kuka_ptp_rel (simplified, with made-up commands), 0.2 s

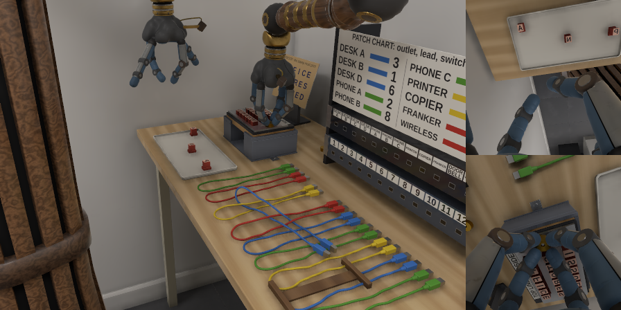R joints 26 66 -103 92 66 -77 -26, 625 4 119, -1 5 -100, -14 99 5, 18, tips 0 -19 179, 19 0 179, 0 19 179, -18 0 179. L joints -57 87 119 135 -66 -72 25, 452 263 225, 0 0 -100, 28 -96 0, 22, tips 0 21 179, 146 0 158, 0 -21 179, -146 0 157. Torso joints 516. Camera -273 -792 550, 62 66 -42, 73 -69 0

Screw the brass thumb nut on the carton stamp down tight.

R: PTP_REL {A1 -0.03, A2 -0.10, A3 0.00, A4 -0.12, A5 0.01, A6 -0.06, A7 -0.23}
R: GRIP(10.7)
R: SET_thumb({thumb_x 0.0, thumb_y 4.6, thumb_z 0.0})
R: SET_index({index_x -4.6, index_y 0.1, index_z 0.2})
R: SET_middle({middle_x 0.4, middle_y -4.4, middle_z -0.3})
R: SET_ring({ring_x 4.6, ring_y 0.2, ring_z -0.1})
L: GRIP(22.0)
